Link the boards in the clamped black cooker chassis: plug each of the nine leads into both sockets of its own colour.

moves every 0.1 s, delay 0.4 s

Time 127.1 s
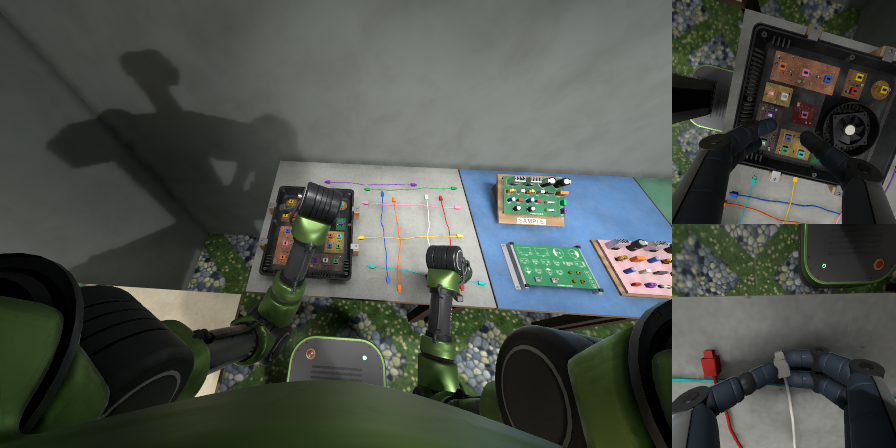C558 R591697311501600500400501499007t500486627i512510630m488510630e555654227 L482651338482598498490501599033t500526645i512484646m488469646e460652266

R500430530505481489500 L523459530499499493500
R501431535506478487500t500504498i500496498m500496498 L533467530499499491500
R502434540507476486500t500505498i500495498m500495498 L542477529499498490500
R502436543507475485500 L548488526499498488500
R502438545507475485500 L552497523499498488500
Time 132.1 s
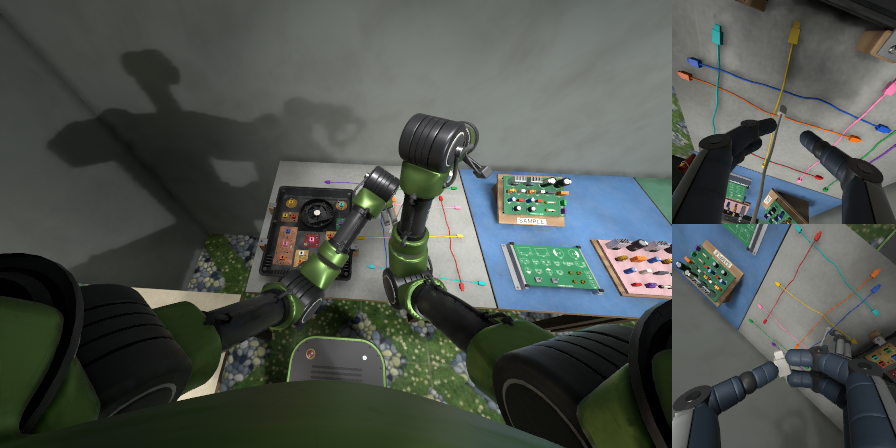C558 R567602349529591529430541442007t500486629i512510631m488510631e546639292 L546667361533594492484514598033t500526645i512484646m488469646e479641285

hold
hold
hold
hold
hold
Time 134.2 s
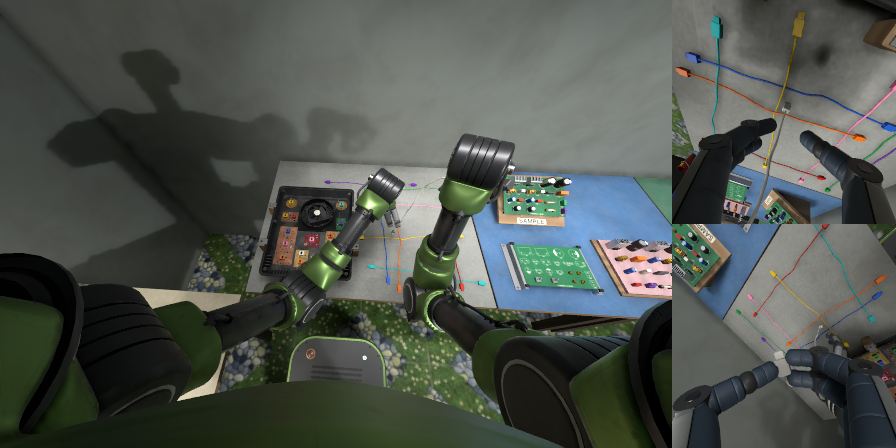C558 R576611349513594532434532432007t500486629i512510631m488510631e560644285 L549668360533594492484514598033t500526645i512484646m488469646e480641285

R515503497
hold
hold
hold
hold
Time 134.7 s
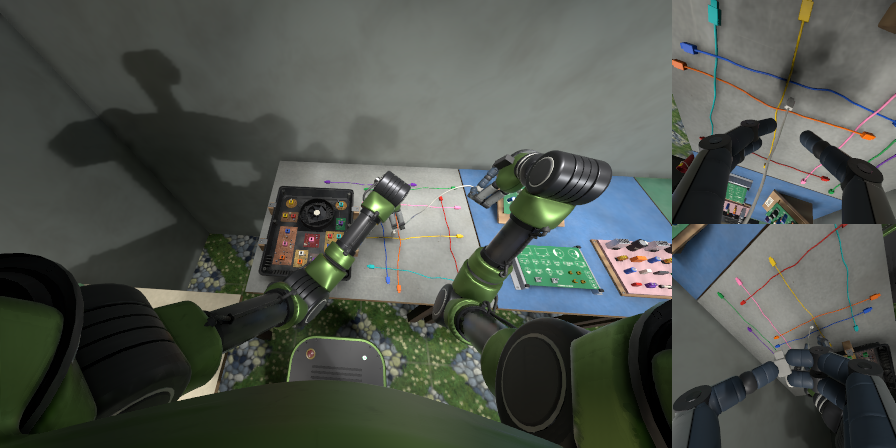C558 R594617348482592533449520416007t500486629i512510631m488510631e576645278 L553670359533594492484514598033t500526645i512484646m488469646e481640285

hold
L501514499501498500500
L502528500501496500500
L504543499502495501500
L508548499503494501500
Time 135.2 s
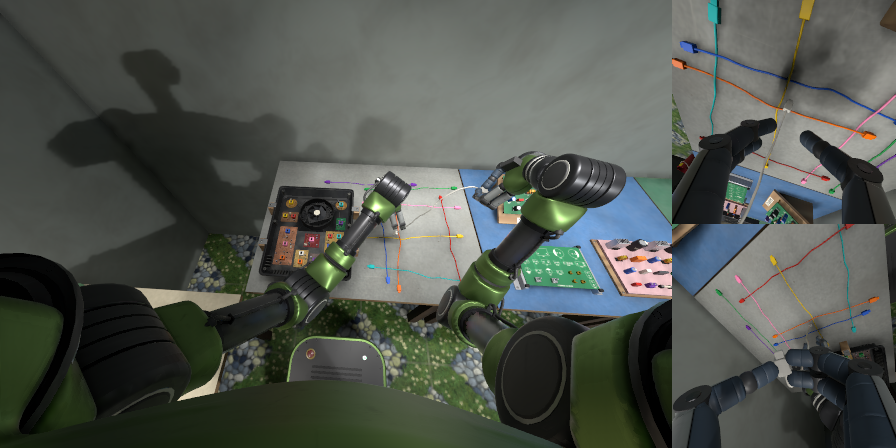C558 R596617348479592534451520415007t500486629i512510631m488510631e578645277 L553670359533594492484514598033t500526645i512484646m488469646e482640285

L512541498
L515529497
L512514498
L506506498
hold
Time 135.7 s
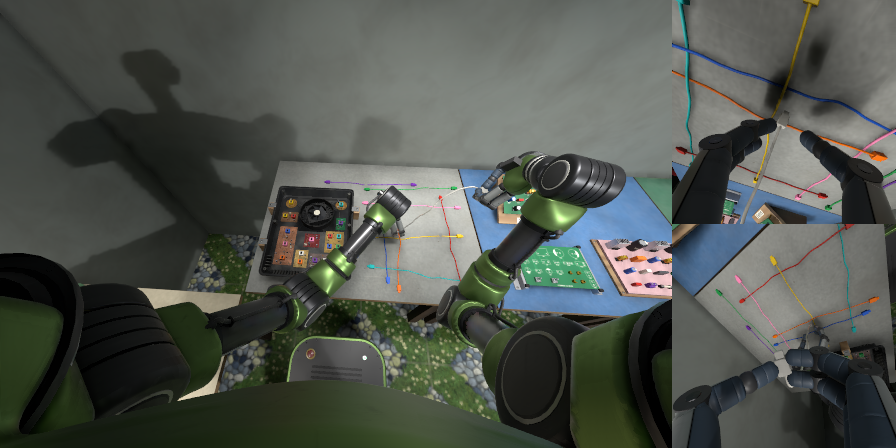C558 R596617348479592534451520415007t500486629i512510631m488510631e578645277 L555684359532595496478512597033t500526645i512484646m488469646e482641283

hold
hold
hold
hold
hold
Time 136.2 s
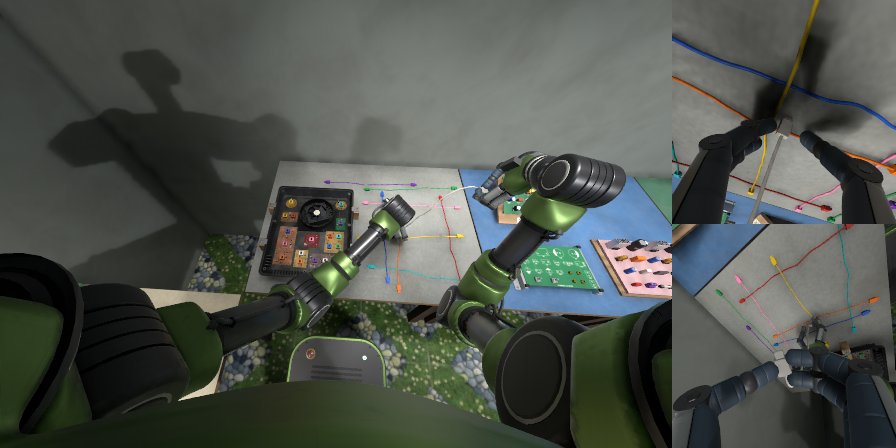C558 R596617348479592534451520415007t500486629i512510631m488510631e578645277 L559690359532595497477511597033t500526645i512484646m488469646e483640283

L499498499
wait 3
L499499500t500490500i500508500m500508500
Lt500479497i500522489m500516499
Lt500478497i500522490m500522494
Lt500482496i500517490m500522493
Lt500477493i500521488m500521492
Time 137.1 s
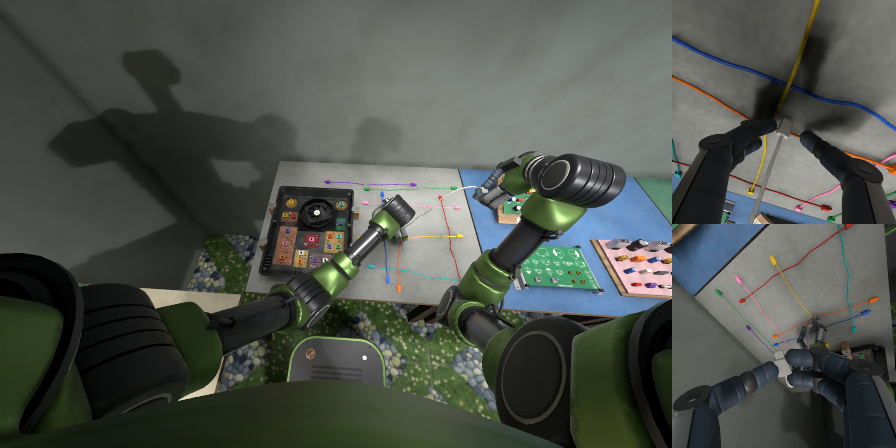C558 R596617348479592534451520415007t500486629i512510631m488510631e578645277 L559690359532595497477511597032t500526645i512484646m488469646e483640283

Lt500477491i500521487m500517493
Li500522487m500511496
Lt500480491i500523486
Li500524486
hold
